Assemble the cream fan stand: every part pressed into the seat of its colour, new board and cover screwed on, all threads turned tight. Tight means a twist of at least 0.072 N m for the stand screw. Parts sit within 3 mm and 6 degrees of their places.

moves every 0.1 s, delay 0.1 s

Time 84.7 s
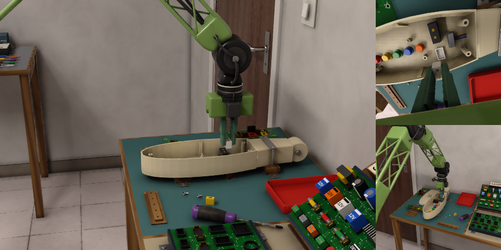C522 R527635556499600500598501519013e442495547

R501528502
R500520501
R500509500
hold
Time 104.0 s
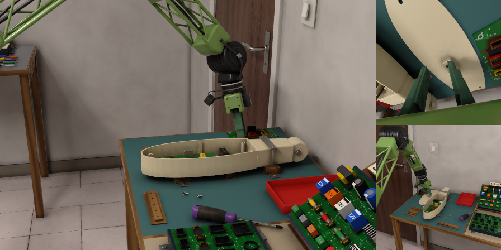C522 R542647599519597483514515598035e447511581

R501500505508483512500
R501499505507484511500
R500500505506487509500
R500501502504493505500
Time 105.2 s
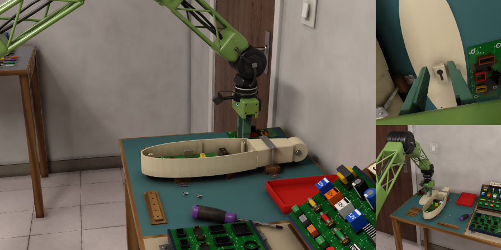C522 R543652602500600501481499598035e454519575

R500509500
hold
hold
hold
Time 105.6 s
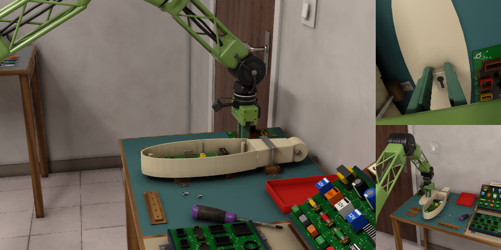C522 R542655602500600500481500598023e455521576

hold
R500498500
R499489501500503500500
R496478504501508500500
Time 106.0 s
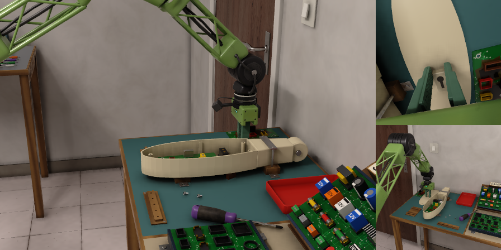C522 R542655602500600500481500598022e455521576

R492472508501519500500
R488470511500529500500
R485468514500534500500
R484468515500535501500
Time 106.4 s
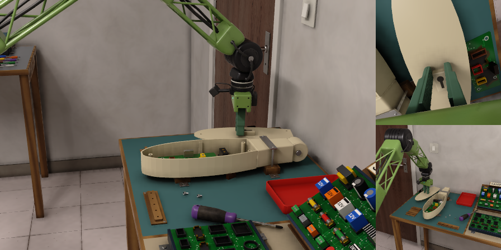C522 R538642606500600500515500599022e447510577

R487475512500529501500
R491483509500523501500
R490491510500525500500
R488497512500529500500
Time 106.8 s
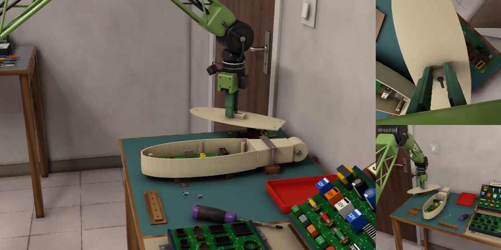C522 R534633610499600501551500586022e443505579

R485499514500533500500
R485501514501536501500
R486504514501535501500
R487508513500531500500
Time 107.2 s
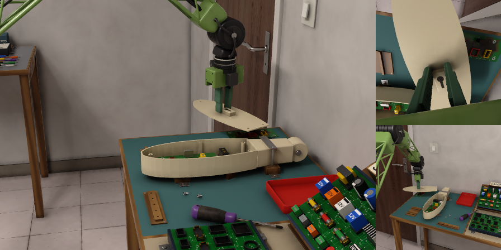C522 R527632617499600502589500545022e439502583

R491514509500521500500
R495520504500510500500
R499524501500504500500
R499523501
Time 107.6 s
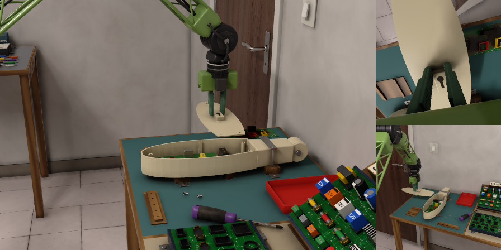C522 R524638620500600502598500520022e439504585

R500523500
R500524499
R500523499
R500519500
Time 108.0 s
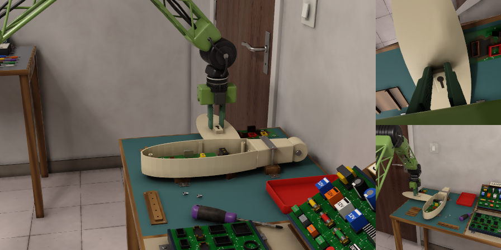C522 R523649620500600502598500519022e443509587

R500511500
R500504500
hold
hold
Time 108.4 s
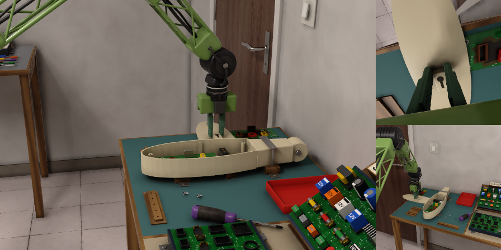C522 R523654620500600502598500519022e445512587

R501500494
R502500489500500501500
R502500487
R502500487
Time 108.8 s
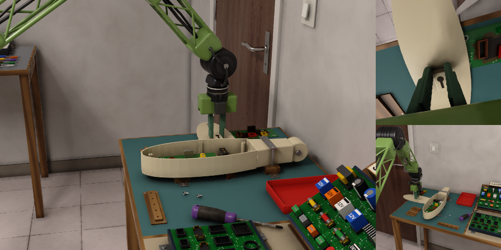C522 R524654618499600502598500519022e446512586

R502499487
R503500487
R503500487499500500500
R503500487
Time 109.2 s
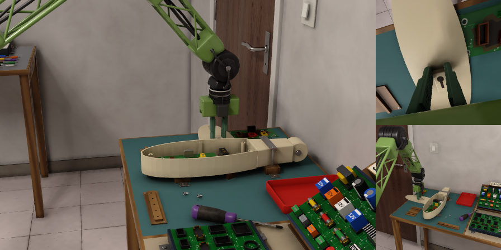C522 R525654612499600502598501519022e447511582

R503500488
R503500488
R502500487
R502500486
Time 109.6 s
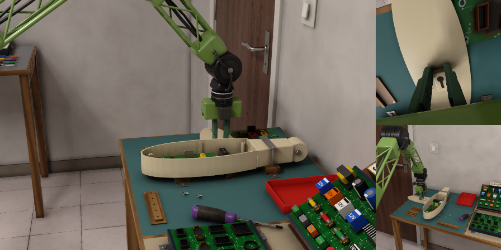C522 R526654607499600501598501519022e447511579

R503500487
R503500488
R502500487
R502500487
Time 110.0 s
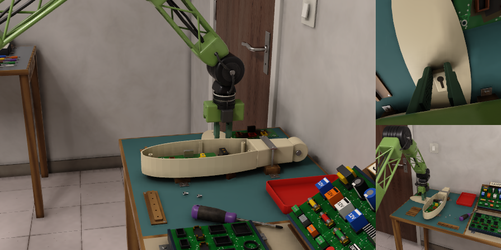C522 R527654601499600501598501519022e448511576

R503500487
R503500487
R503501487499500500500
R503501487
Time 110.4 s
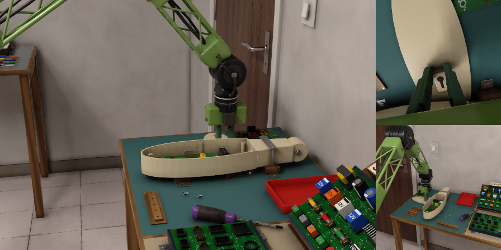C522 R528655594499600501598501519022e449511571

R503501487499500499500
R502500487
R502500487
R503500487
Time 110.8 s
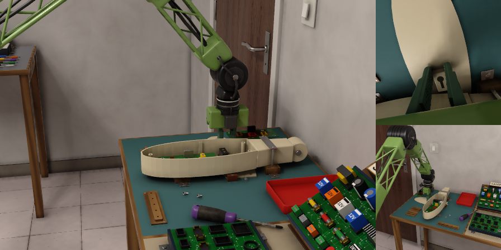C522 R529655589500600500598500519022e450510569

R503500488
R502500489
R501500492
hold
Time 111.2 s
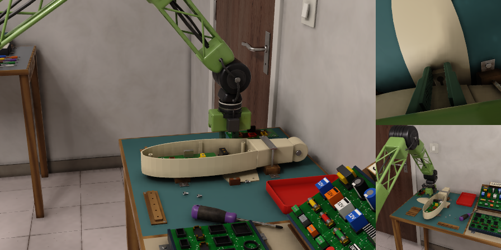C522 R530655583500600500598500519022e451510565

hold
hold
hold
hold
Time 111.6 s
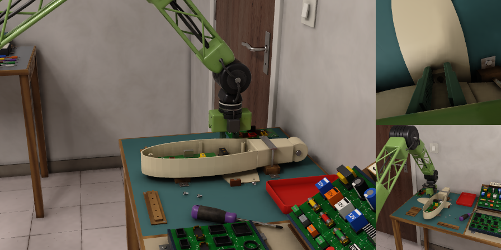C522 R530655583500600500598500519022e451510565

hold
hold
hold
hold
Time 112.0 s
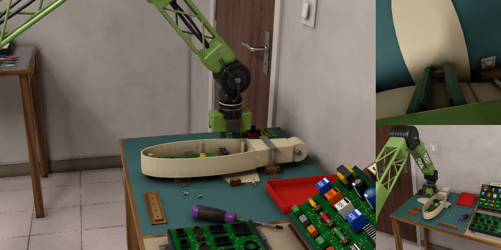C522 R530655583500600500598500519022e451510565

R498500511
R496500523
R494499533500500500500
R492498537
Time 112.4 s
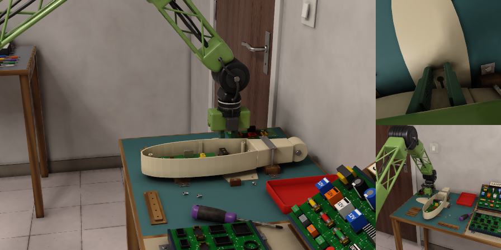C522 R530655588500600500598500519022e450510568

R492498540501500500500
R492499541
R492500541
R491500539
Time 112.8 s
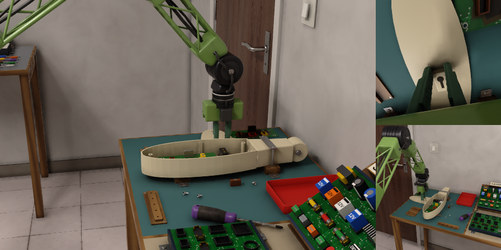C522 R526654608500600501598500519022e447511581

R493499531501500501500
R495498522
R496494511
R494490503500501499500
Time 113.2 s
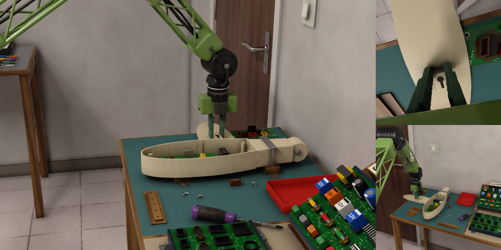C522 R523654619499600501598501519022e445512587

R485492497500502499500
R475498495499503500500
R471501495499504501500
R474502495499504501500
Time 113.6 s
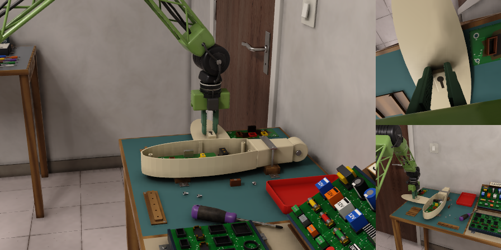C522 R517652619500600501599500516022e441507587

R483507497499502500500
R492510499499501500500
R498507500
hold
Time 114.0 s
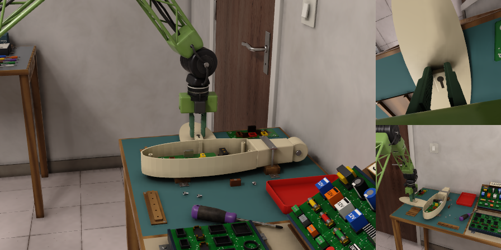C522 R509655618499600500599501512022e439505588

hold
hold
R502500491
R504500483
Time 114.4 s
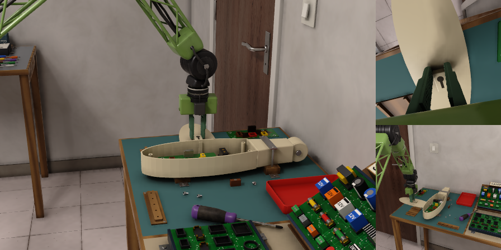C522 R509655617499600500599501512022e439505587

R505500479
R504500479499500500500
R504500479
R504500479
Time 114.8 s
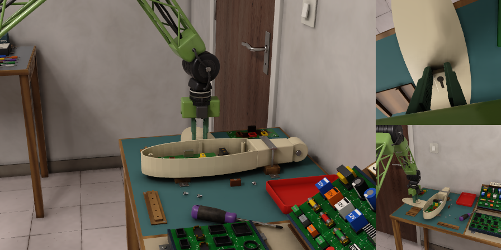C522 R511655608499600500599501512022e441504581

R505500479
R505500478
R504500479
R504500479
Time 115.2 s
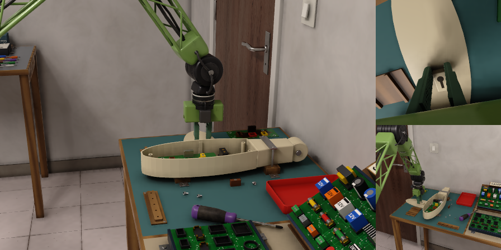C522 R513655599499600499599501512022e442503575

R504500479
R504500479
R505500479
R505500479
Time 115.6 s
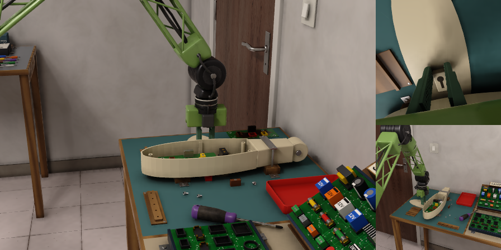C522 R514655591499600499599501512022e443503571

R504500480
R503500483
R502500490
hold
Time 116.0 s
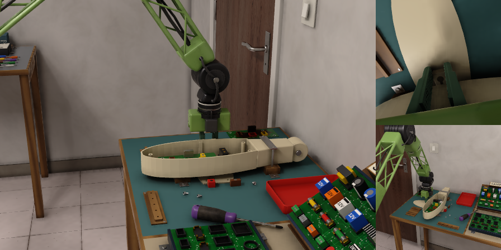C522 R516655582499600499599501512022e445503565

hold
R498500511
R496501522
R493500532
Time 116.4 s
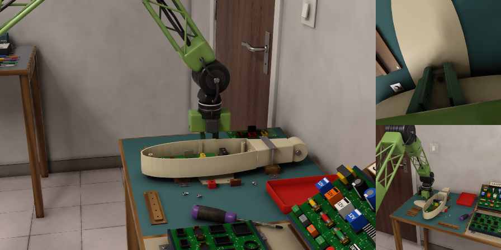C522 R516655583499600499599501512022e445503566

R492500537
R492500541
R492500541
R491500540
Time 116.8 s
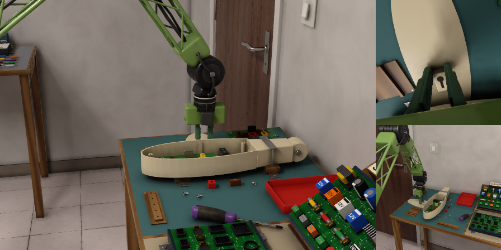C522 R513655599499600499599501512023e442503576

R492500538
R494500531
R495497521
R496484510
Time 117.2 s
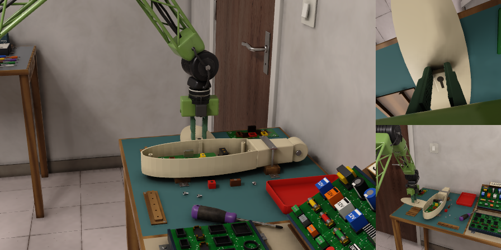C522 R510655615499600499599501512022e440505587

R497469503501500500500
R495458499
R493457497501500500500
R490468497502499501500
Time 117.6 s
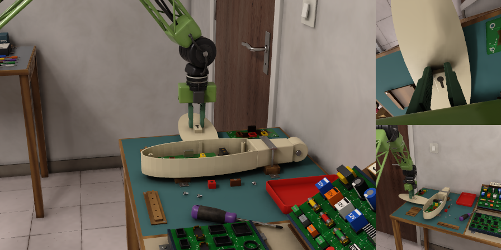C522 R508643618500600500599500512022e434498586

R484482495503499501500
R470489491505499501500
R455487487507498501500
R447487484509497502500
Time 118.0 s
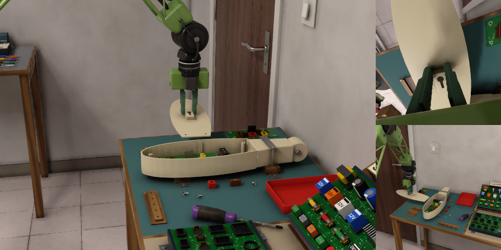C522 R497632614499600506599500514022e422484579

R444488484509497502500
R446487484509498502500
R452490486508498502500
R467499490505498502500
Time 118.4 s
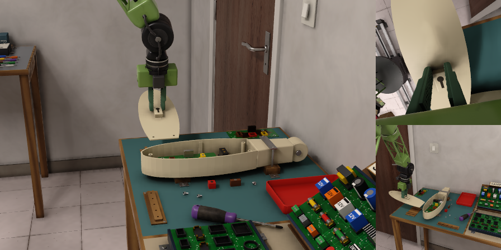C522 R476628609497598518598500517022e412474572

R481508494503499502500
R492526497
R496539498
R498539500
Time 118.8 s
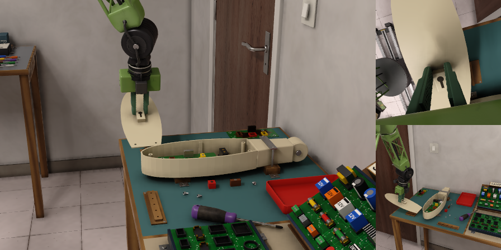C522 R466632606495597524598501519022e412472570

R498529499
R499515499
R500505500
hold
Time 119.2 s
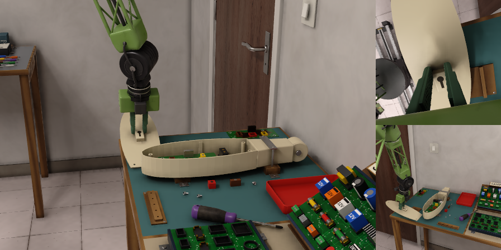C522 R465645605494597523598501519022e420480573

hold
R501502494498500500500
R502505489496499499500
R503507487495500499500
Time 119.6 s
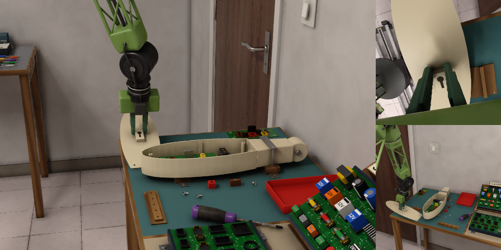C522 R465646604495598522598501519022e421480573

R503507487495500499500
R503506487495500499500
R503506487496500499500
R502505487496500499500
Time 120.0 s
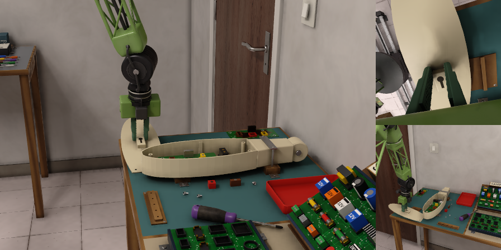C522 R466648599496599515598501519022e422481572

R502504486496500499500
R502503486
R503503486498500500500
R503502486498500500500
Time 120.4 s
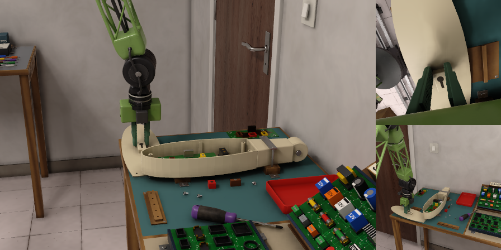C522 R467650593497599511598501519022e423482571

R503502487498500500500
R502502487
R502502487499500500500
R503501486498500499500
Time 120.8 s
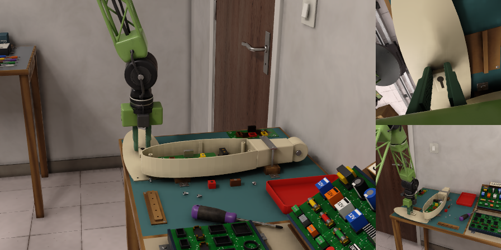C522 R469651587497600508598501519022e425483568

R503501486
R503501487499500500500
R503501488
R502501493
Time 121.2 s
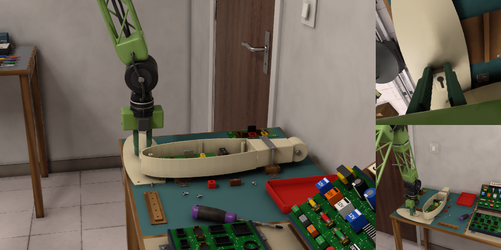C522 R470652581498600506598501519022e426483564

hold
hold
R498499510
R495497521501500500500
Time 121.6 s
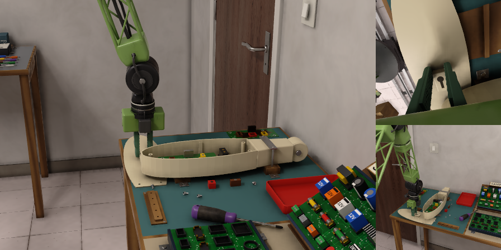C522 R470652579498600506598501519022e427483563

R493496532503500500500
R492494537505500501500
R492490539507500502500
R492486537509500502500
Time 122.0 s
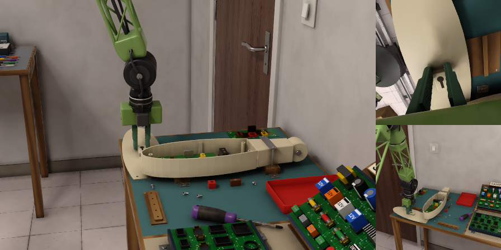C522 R468650591497599510598501519022e424482570

R494487529509500502500
R497490521507500501500
R499494511504500500500
hold
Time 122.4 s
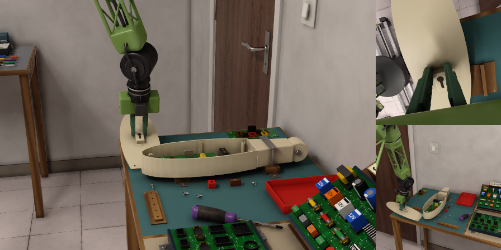C522 R465646605495598521598501519022e420480573

hold
hold
R500485500
R500470500
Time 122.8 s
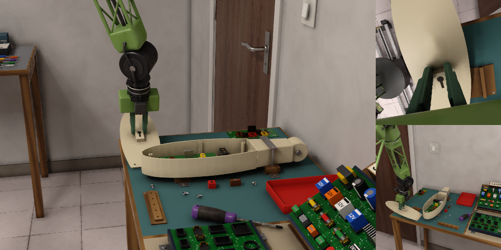C522 R465645605495597523598501520022e420480573

R499459499
R502458499500499501500
R509468499500494500500
R520484499499488498500
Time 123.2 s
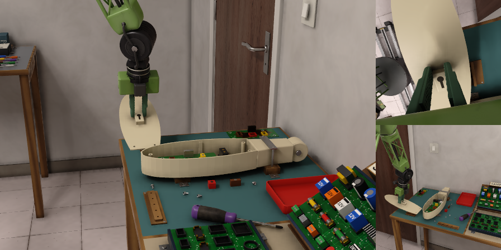C522 R465629605495597523598501520022e409471569

R536497499498480497500
R548502499497472496500
R555506498497468495500
R557506498497467495500
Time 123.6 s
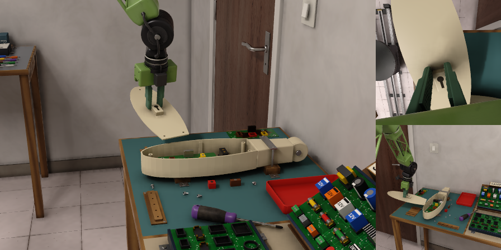C522 R480625604492598518588498548022e414474569

R558505498497467494500
R558506498497467494500
R556506498497468494500
R554508498497470495500
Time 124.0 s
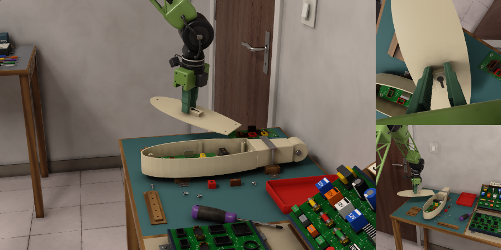C522 R505628603493599509553496585022e428487571

R546516499497474495500
R539525499498478495500
R538533500498478496500
R540539500498478496500
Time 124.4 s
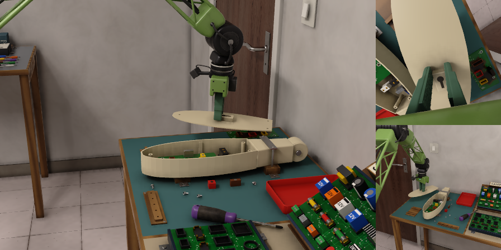C522 R528636602497600503510498599022e444504574

R536539500498480496500
R528532499499484497500
R517525500499490498500
R507520500
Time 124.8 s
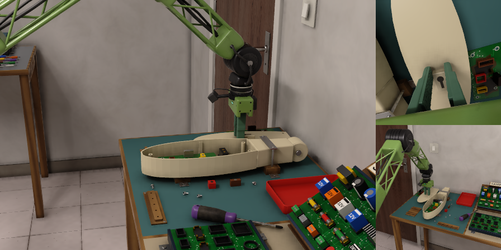C522 R541650602500600500484500599022e452517576

R501509500500499499500
R500503500
hold
hold
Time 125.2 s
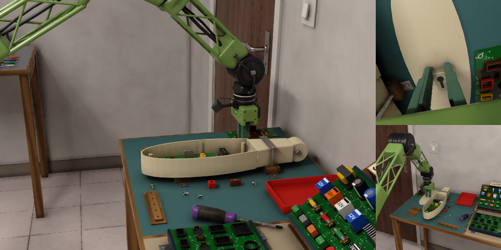C522 R543655602501600499480501598022e455521576

hold
R500501500500500500510
R500501500500500500509
hold
hold
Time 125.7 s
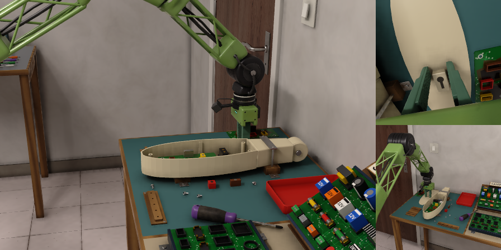C522 R543655602501600499480501598032e455521576

R500498500
R500492500
R499485499
R499483498
